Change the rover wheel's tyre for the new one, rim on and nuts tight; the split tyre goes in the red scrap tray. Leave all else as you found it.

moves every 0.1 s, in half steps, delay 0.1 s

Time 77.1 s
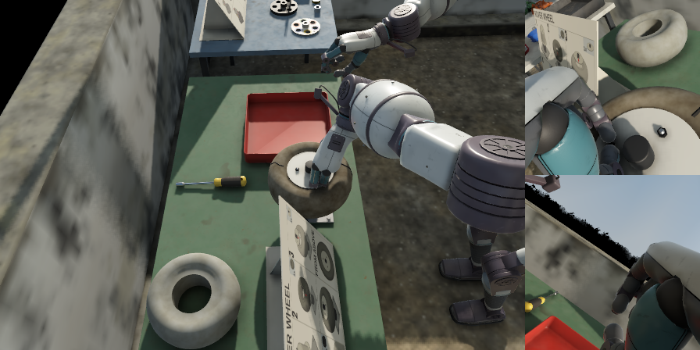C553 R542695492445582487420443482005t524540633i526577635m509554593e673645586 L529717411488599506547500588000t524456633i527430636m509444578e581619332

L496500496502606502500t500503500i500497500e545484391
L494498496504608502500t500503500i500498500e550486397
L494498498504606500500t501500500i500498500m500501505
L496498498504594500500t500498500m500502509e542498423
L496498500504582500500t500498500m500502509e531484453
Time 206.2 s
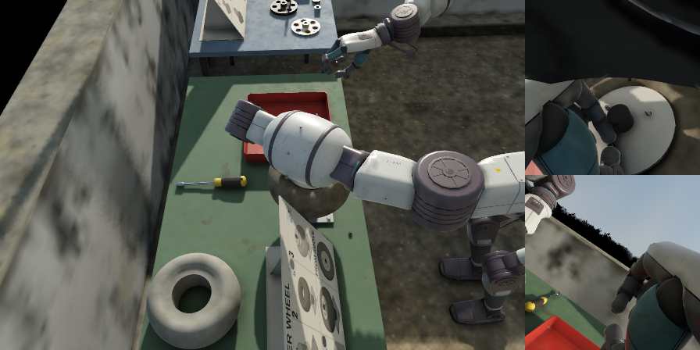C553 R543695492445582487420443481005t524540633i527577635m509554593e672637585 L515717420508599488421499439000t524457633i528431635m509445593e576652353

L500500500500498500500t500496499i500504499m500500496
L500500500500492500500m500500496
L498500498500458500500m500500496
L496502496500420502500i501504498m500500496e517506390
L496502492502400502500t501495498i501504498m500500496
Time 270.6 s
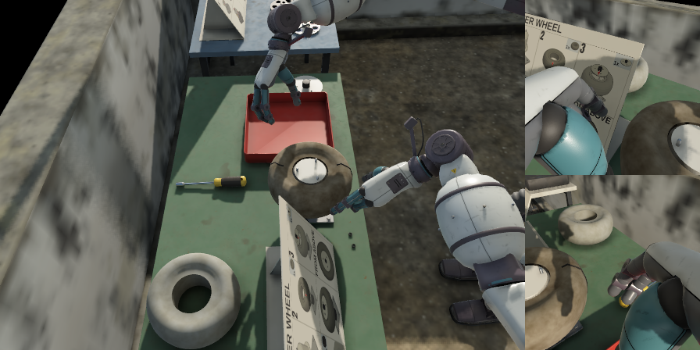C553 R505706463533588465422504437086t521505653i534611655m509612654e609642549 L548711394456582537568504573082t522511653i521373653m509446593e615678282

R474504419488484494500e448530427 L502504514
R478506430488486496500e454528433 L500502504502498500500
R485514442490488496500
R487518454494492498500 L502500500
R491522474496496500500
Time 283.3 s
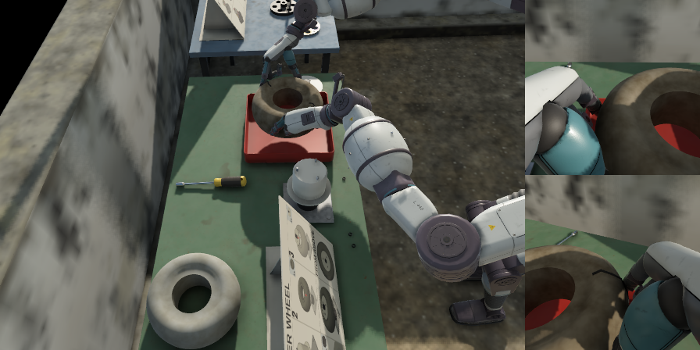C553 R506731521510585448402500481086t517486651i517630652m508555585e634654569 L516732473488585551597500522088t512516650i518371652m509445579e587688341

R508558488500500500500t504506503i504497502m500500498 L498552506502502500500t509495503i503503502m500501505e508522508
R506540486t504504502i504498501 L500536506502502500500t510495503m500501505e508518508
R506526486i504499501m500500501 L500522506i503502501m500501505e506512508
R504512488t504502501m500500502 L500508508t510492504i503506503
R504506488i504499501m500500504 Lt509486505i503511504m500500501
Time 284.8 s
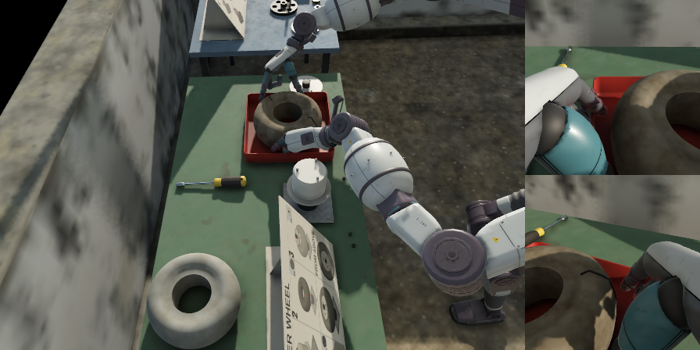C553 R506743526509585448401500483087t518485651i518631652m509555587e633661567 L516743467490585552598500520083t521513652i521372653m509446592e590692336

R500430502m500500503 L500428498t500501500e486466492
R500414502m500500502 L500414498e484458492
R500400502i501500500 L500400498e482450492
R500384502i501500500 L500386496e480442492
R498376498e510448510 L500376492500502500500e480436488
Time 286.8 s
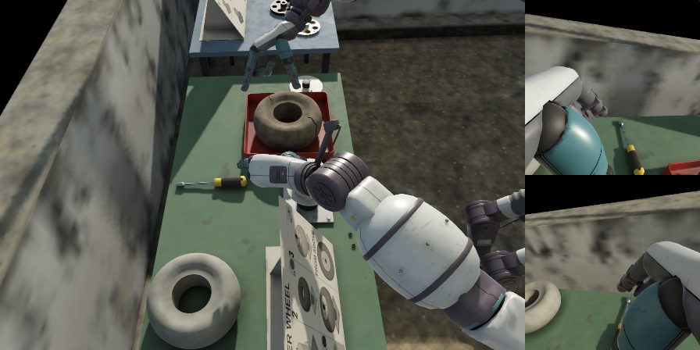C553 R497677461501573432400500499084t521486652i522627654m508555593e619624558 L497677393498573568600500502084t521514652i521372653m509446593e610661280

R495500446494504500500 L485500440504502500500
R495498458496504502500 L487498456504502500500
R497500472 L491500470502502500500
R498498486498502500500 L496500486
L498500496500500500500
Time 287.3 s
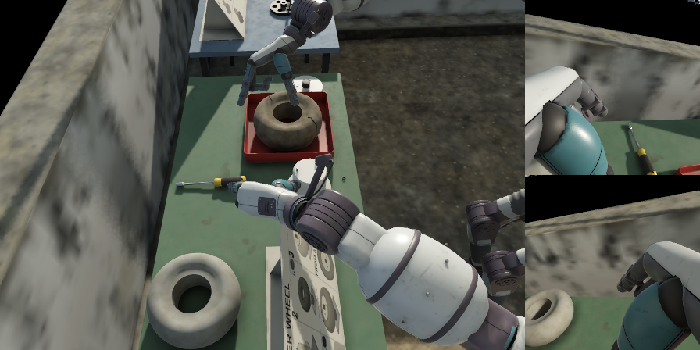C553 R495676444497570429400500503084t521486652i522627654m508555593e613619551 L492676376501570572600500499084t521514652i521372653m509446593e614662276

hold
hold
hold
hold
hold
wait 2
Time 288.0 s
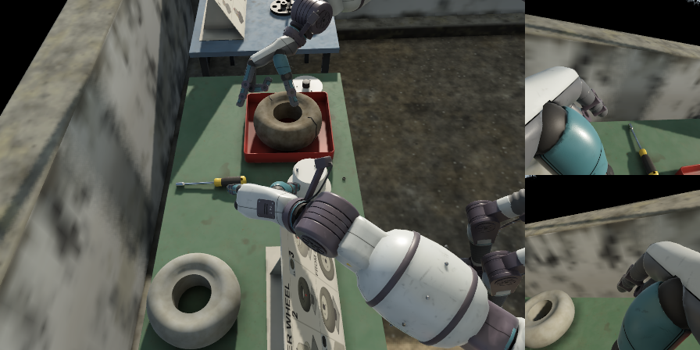C553 R494676444497569428400500504084t521486652i522627654m508555593e613619551 L492676375501570572600500499084t521514652i521372653m509446593e614662276

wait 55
B501503499
B503507499
B504510498
B506513498
B507517498
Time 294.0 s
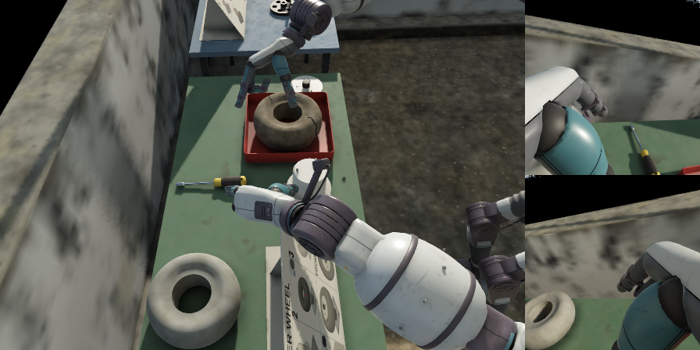C553 R493676442497569428400500504084t521486652i522627654m508555593e612619549 L491676374501570572600500498084t521514652i521372653m509446593e613662274

B508520497
B509522496
B510525496
B511527496
B512530495
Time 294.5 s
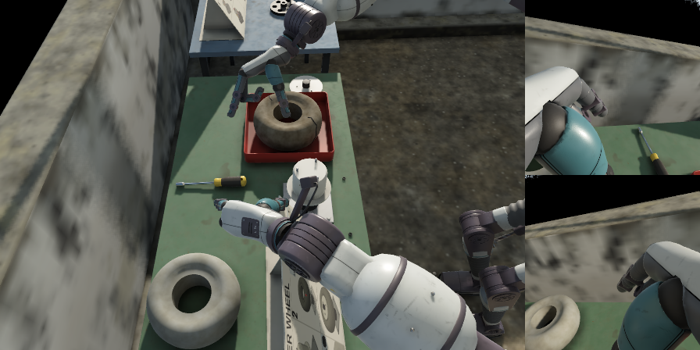C553 R488676433496569428400500506084t521486652i522627654m508555593e609619539 L485676364502570571600500497084t521514652i521372653m509446593e606662264

B514532494
B514534494
B515535494
B515536494
B516537494
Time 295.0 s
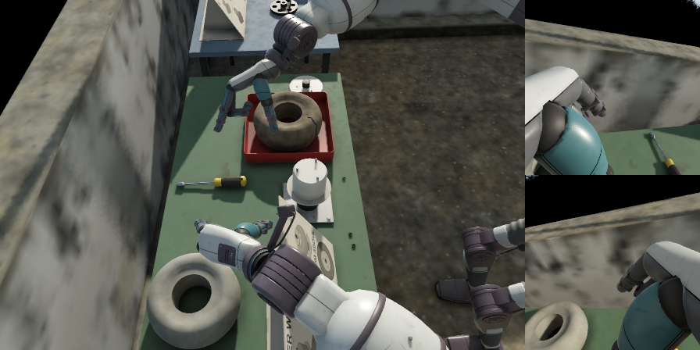C553 R480676420494569428400500508084t521486652i522627654m508555593e604619523 L476676351504570571600500495084t521514652i521372653m509446593e595662249

B516538494
B516539494
B516539494
B516539494
B516538494
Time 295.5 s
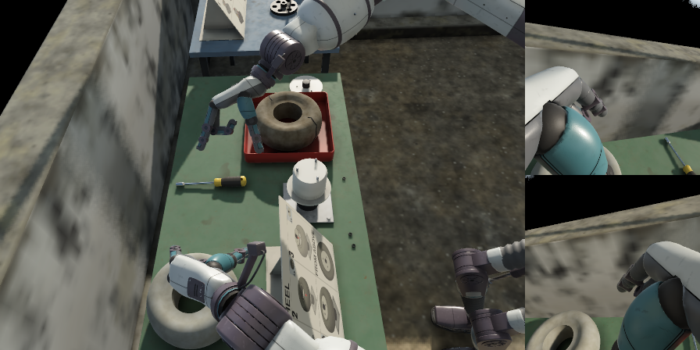C553 R471676404493570428401500510084t521486652i522627654m508555593e597619505 L465676336506570571600500493084t521514652i521372653m509446593e582662231

B515537493
B515536494
B514534494
B514533495
B513531495
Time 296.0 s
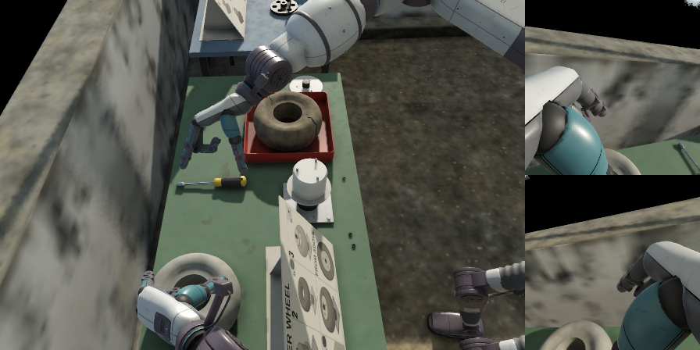C553 R462676390491570429401500513084t521486652i522627654m508555593e590619488 L454676322507570571600500490084t521514652i521372653m509446593e568662215

B512529495
B511527495
B510524496
B509521497
B507518497
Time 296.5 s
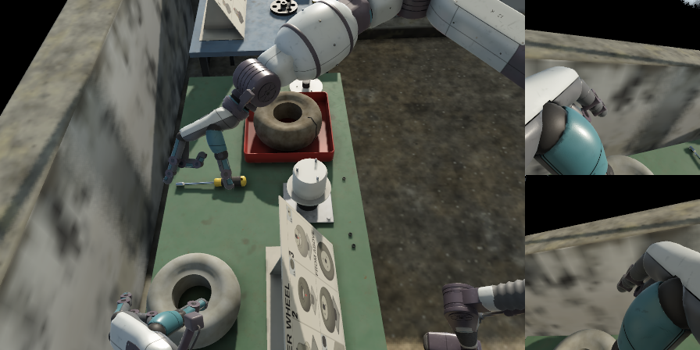C553 R455676380490570429401500514084t521486652i522627654m508555593e584619475 L446676312508570571599500488084t521514652i521372653m509446593e558662202

B506515497
B505512498
B504509499
B502506499
hold
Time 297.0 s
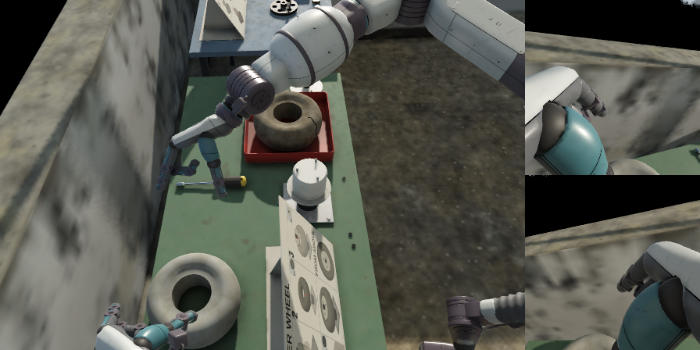C553 R451676375489570429401500515084t521486652i522627654m508555593e581619469 L442676307509570571599500488084t521514652i521372653m509446593e553662196

hold
L502498502
hold
hold
hold
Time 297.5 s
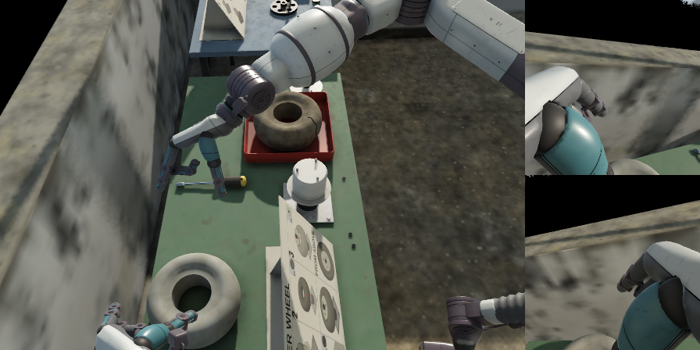C553 R452676375489569429401500515084t521486652i522627654m508555593e581619468 L442676308509570571599500488084t521514652i521372653m509446593e552662195

hold
hold
hold
hold
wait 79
Re501526508
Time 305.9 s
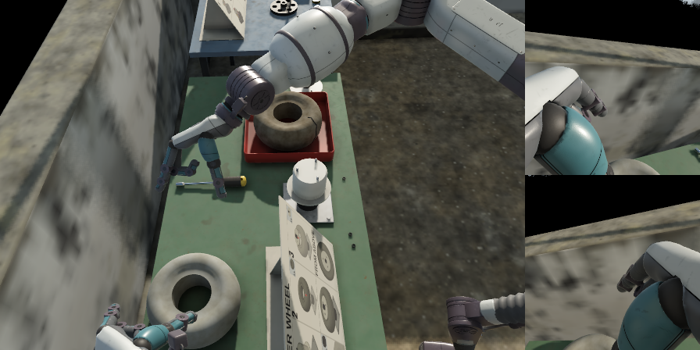C553 R452676375489569429401500515084t521486652i522627654m508555593e581619468 L442676307509570571599500488084t521514652i521372653m509446593e552662195

Re504546512 Le500500500
Re501550510
Re501550508
Re501548506
Re501544504
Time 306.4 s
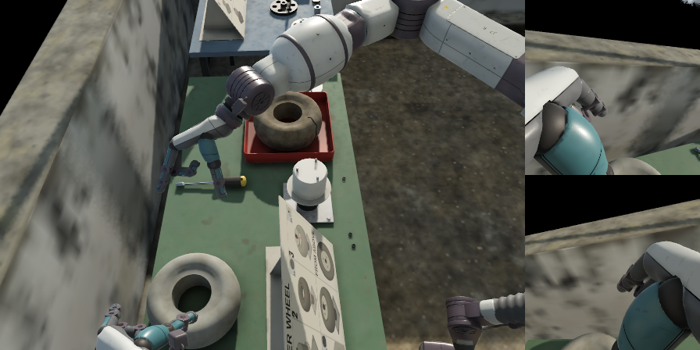C553 R451676375489570429401500515084t521486652i522627654m508555593e582630470 L442676308509570571599500488084t521514652i521372653m509446593e552663195

Re498552502
Re500552502
Re500548500
Re502542500
hold
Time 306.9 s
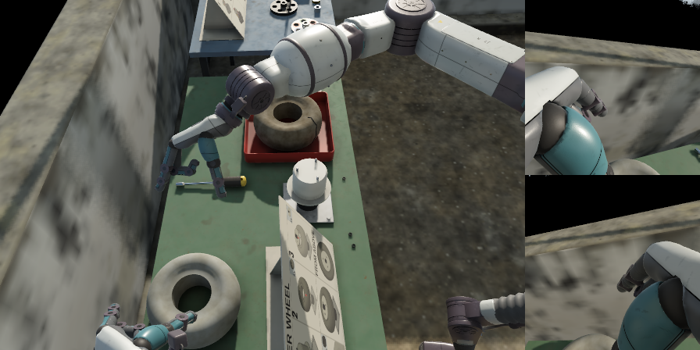C553 R451676375489570429401500515084t521486652i522627654m508555593e582642471 L442676307509570571599500488084t521514652i521372653m509446593e552662195

hold
hold
R500500500
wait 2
R500504500 L500502500
R500518498 L500518500
R498538498502498500500 L500538500
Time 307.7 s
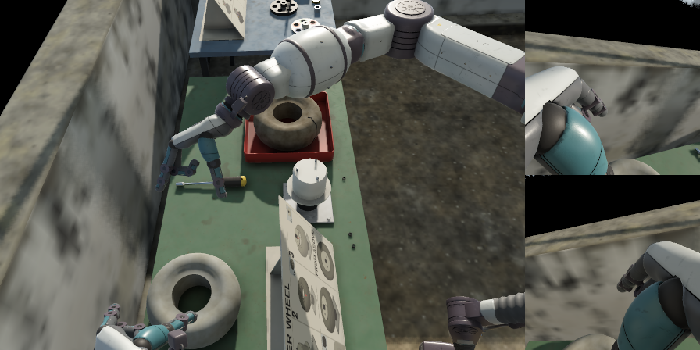C553 R452676375489569429401500515084t521486652i522627654m508555593e582645471 L442676307509570571599500488084t521514652i521372653m509446593e552662195

R496560499 L498560500
R496576499500500500500e495528495 L496574501
R496590499e499532496 L496590501
R498598500e497538492 L498600498
R498602498 L498602498
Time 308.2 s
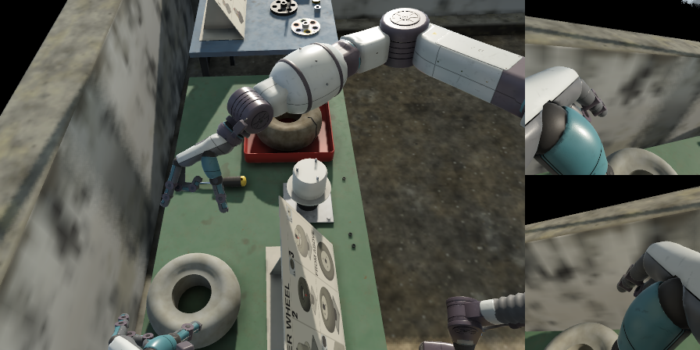C553 R451693375490570429401500514084t521486652i522627654m508555593e582652470 L441693307509570571599500487084t521514652i521372653m509446593e554670196

R496600499 L498600498e507538509
R498592498 L498592498e505534509
R498582500 L498582498e505532509
R498568500 L500568498e505528509
R498554500 L500556500e503522510
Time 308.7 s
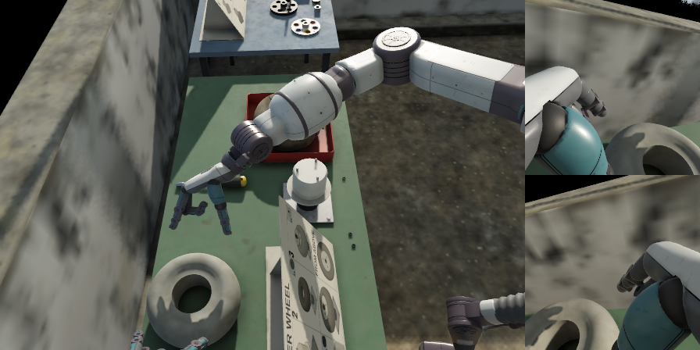C553 R450719374490570429401500514084t521486652i522627654m508555593e580663467 L441719307509570571599500487084t521514652i521372653m509446593e556680198

R500540500 L498540500
R500530500 L500530498
R500516500 L500514498
R500504500
hold
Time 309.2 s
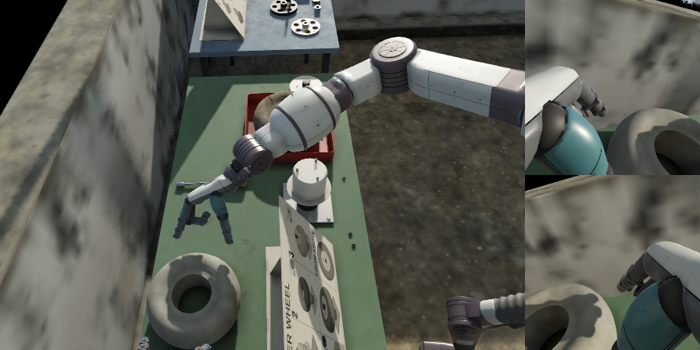C553 R450730374490570429401500514084t521486652i522627654m508555593e580668465 L440729307509570571599500487084t521514652i521372653m509446593e557684200

hold
hold
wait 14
R500514498t501504501i500499500 L502516502t500499500i500501500
R499532494t501503501i500501500 L503534506t500498501i500502501
R498550488e492520485 L501550508500502500500t500493502i500505501m500500499
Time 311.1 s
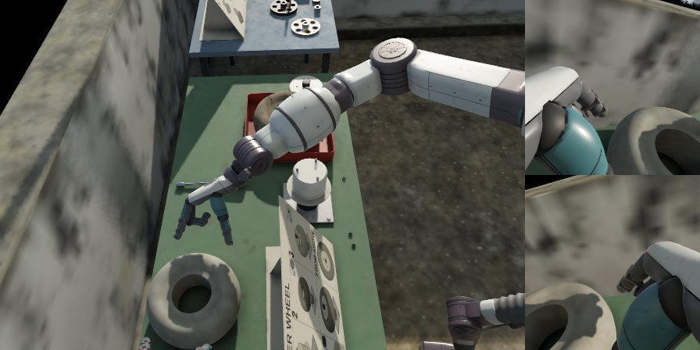C553 R450731374490570429401500514081t521488652i522624655m508555593e580669464 L441732307509570571599500488082t521513652i521375654m509446593e557684200

R496558486e492522483 L499556510t500499500i500497499m500500501
R496556486e491526481 L502556512
R498548486e492524483 L502550514m500500501
R497530476 L503528522t500501500
R498518468 L506518529
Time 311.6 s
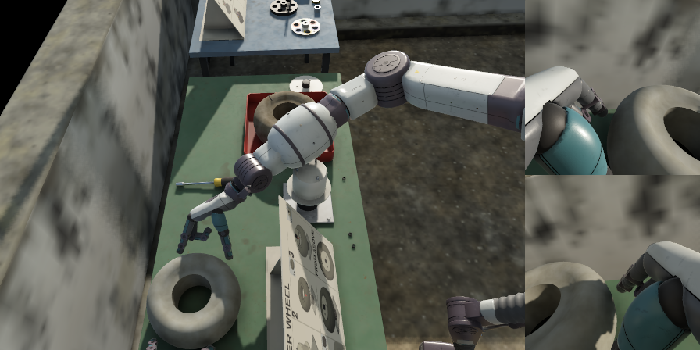C553 R449745370490570429401500514081t522489653i522626654m508555593e577675460 L441745311510570571599500487082t521512652i521373654m509446593e557691205

R499514464 L502506530
R499516462 L500506526
R501514464 L496500517
R492508497500500498500 L490510489i503505502 B500500500
Lt504497501i503507503
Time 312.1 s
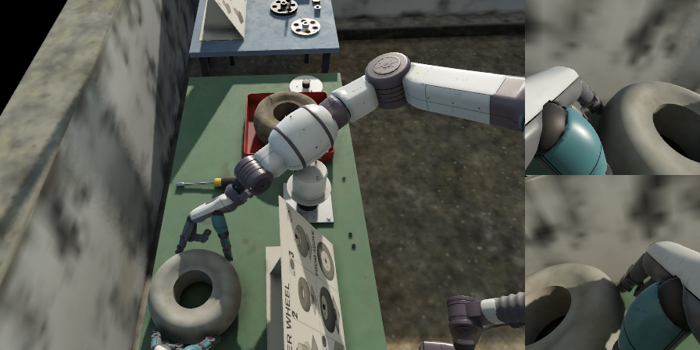C553 R449743369488570429401499515083t519487652i521626654m508555593e576676458 L443745317509570571599500487086t518514652i519368651m509446593e555692208

Rt503502501 Lt503497501i502506502
Rt503504502 Lt501499500i500501500
Rt504505502 Lt500501500i500499500
Rt504506502 Li499497499
hold
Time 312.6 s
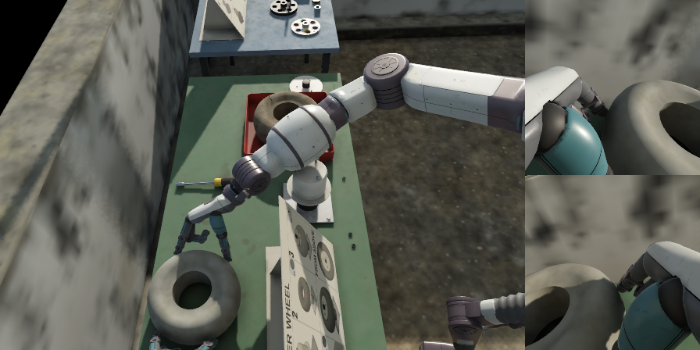C553 R448744369489570429401499515084t520486651i522626654m508555593e576676458 L442746315510570571599500487081t522511652i522373654m509446593e556693208

R500506498t505506502
Rt505506502
hold
Li501501501
hold
Li501502501
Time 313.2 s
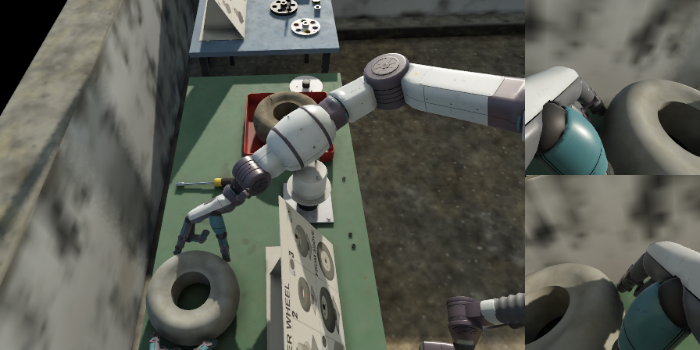C553 R447744369488570430401499515081t520488652i522626654m508555593e576676458 L441746315510570571599500487083t522512653i521371653m509446593e556693208

Rt505504501e498494498 Li501502501
Re490474499
Re480454499
Re475446495 Li501502501
Re477446493
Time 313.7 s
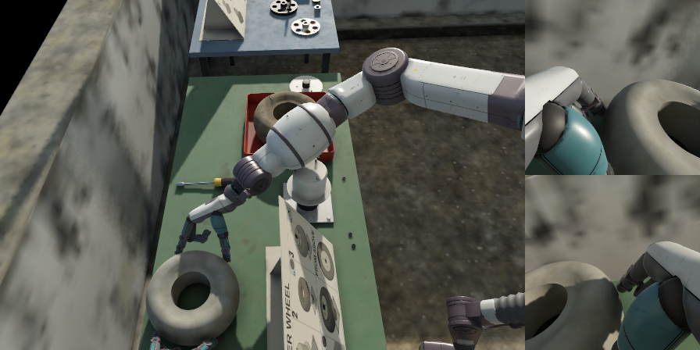C553 R448744369488570429401499516080t524490653i522626654m508555593e574671459 L441746315509570571599500487083t521512652i521372653m509446593e556693208

Rt501503500e474448489
Re476450487 Lt500499500
Re478456487 Li502503501
Rt501504501e480466487
Rt501504501e486476490
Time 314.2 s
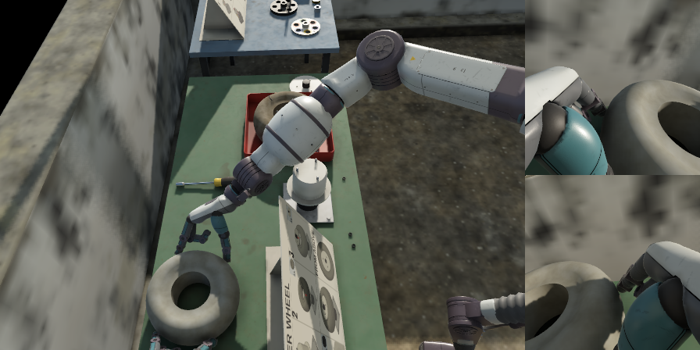C553 R448744369488570429401499516080t523490652i522626654m508555593e568656456 L441746315509570571599500487082t521512652i521372653m509446593e556693208

R496500501e493488493
Re500502498
Re500508500
Li501500500
hold
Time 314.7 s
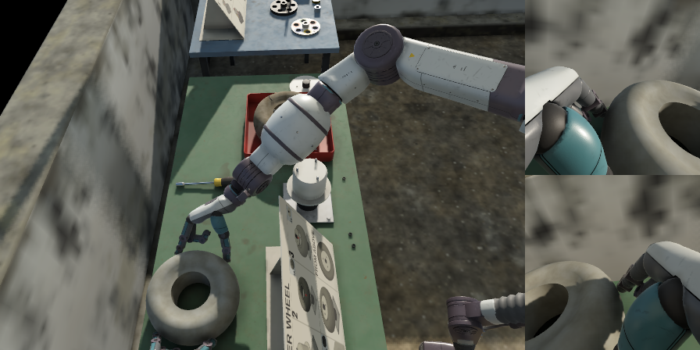C553 R448744369488570429401499516080t522490652i522626654m508555593e566652455 L441746315509570571599500487081t521512652i522374654m509446593e556693208

Rt500504501
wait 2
Lt500499500
Li501499500
Lt501498500
Lt501496500
Lt501494501
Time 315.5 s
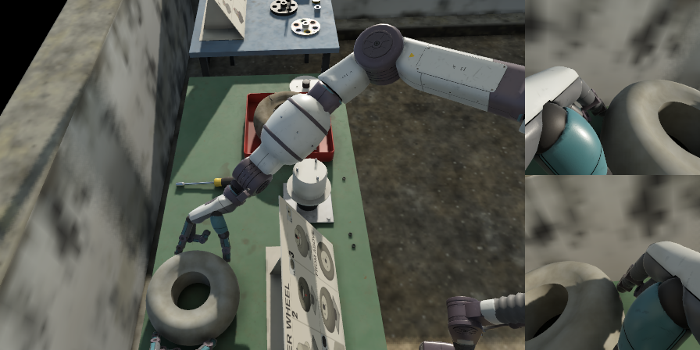C553 R448744369488570430401499516080t522490652i522626654m508555593e566652455 L441746315509570571599500487082t521511652i522372653m509446593e556693208

Lt501493502
hold
Li501502501
Lt501496501
Li501503501
hold
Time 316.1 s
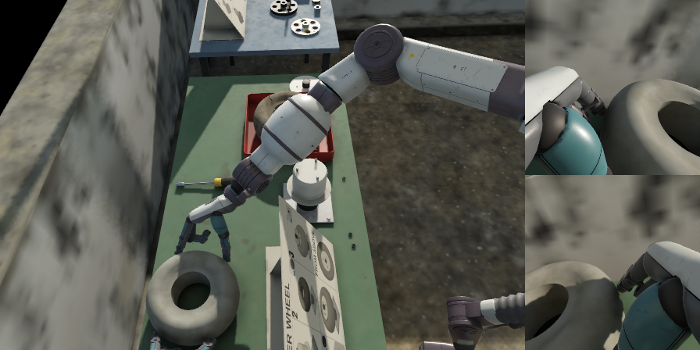C553 R448744369488570430401499516080t522490652i522626654m508555593e566652455 L442746315510570571599500487079t521508653i521371653m509446593e556693208

Lt502496501
hold
Re504508501 Li501504502
R499506504504500499500e505510503 L498500502496500501500
R501510508508500499500t500504500e507514505 L498500498492498501500
R503512508510500499500t500503500e509514507 L497500496490498501500
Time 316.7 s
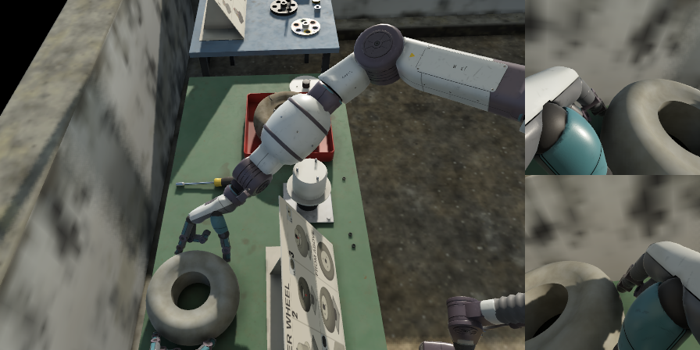C553 R448745369489571430401499515079t522491652i522626654m508555593e566652455 L441746315510571570599500487079t522509653i522372653m509446593e555692208

R503508508510500499500t500499500e507510505 L498496498490500503500
R503508495t500495500e504516501 L499498508492500501500
R499504480e499520496 L501500520i500499500
R496500474t500497500 L504500528i500498500
R496498474t500499500 L504498530i501498500
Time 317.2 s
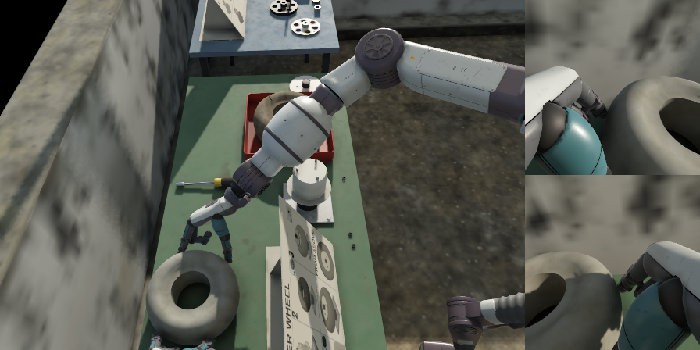C553 R449747369489575435401500516081t521489652i521627653m508555593e567656455 L441746315508575565599500488077t520508653i521376654m509446593e554689208

R497490476 L504492528i502500500
R501486480t505502501 L503486524t508497501
R501488482t508503502i505497502 Lt510497501i504502501
Rt510504502i506496502 Lt512497502i505503502
Rt512505503i507495503 Lt514495502i506503502
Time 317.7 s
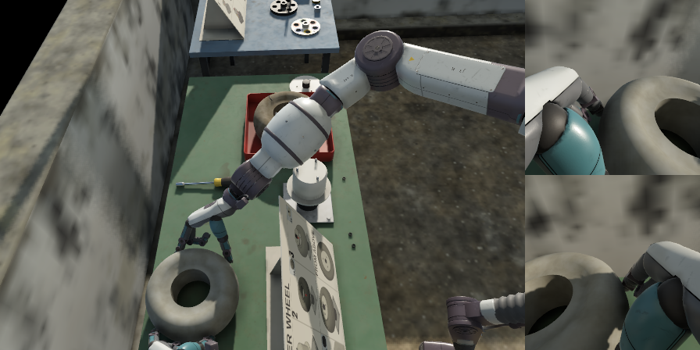C553 R448745368489576436401500517086t514486651i517630652m508555593e568657456 L441745317509576564599499488080t515509652i519371652m509446593e553689208

Rt513505502i507494503 L502496516t515495502i506504502
Rt514505503i507492504 Lt515497501
R501492482t515506502i507491504 L504492518t515496502i506505503
R501474482t515507503i507490504 L504476518t515494502
R499454480t515508503i507491504 L505456520t515493502i506504502
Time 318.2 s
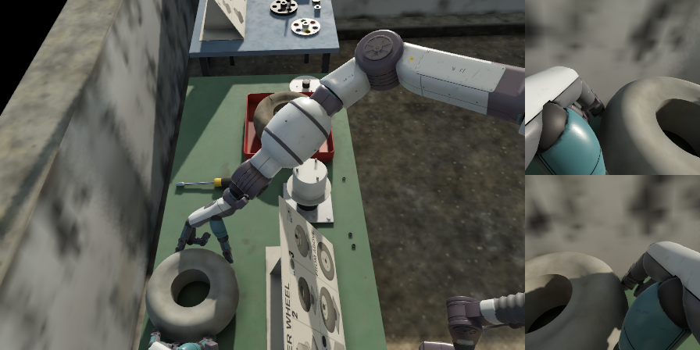C553 R448745368489576436401500516087t517485651i520630652m508555593e568657456 L441745317508576564599500488082t518512651i520372653m509446593e553689208

R499430480t515509503i507490504 L505430520t516495501e491472493
R503412477t515510503 L505412520e488464490
R503392475t515511503i506489504e501434508 L503394520t516494502e488460490
R503382475t515511503e503426508 L505382522i505506502e487458492
R501372476t515510502e505426505 L503372522e485454494
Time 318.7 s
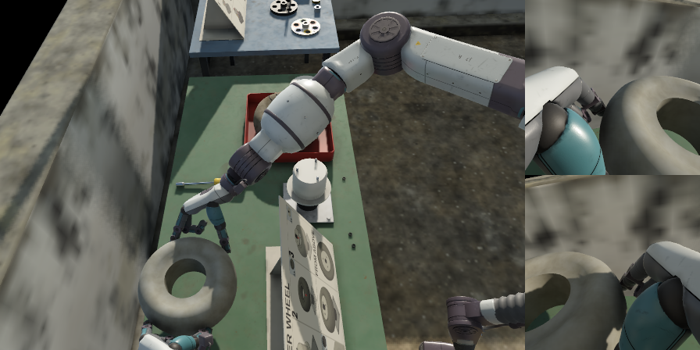C553 R448727368489576436401500516087t520485651i522630653m508555593e569645459 L441726317509576564599500487082t520512652i521372653m509446593e552681204

R503372475t515509502i505488504e507430505 L505374522t516494502e485454496
R503372477t515508502e508436503 L505376523t515495501e484454500
R503376477t516508502i506487504e508442501 L505378523i505506502e484456502
R501388476e506450497 L505388522t514495501e484460504
R501402476i506485505e503458495 L505402522t514493502i505507503e487464506
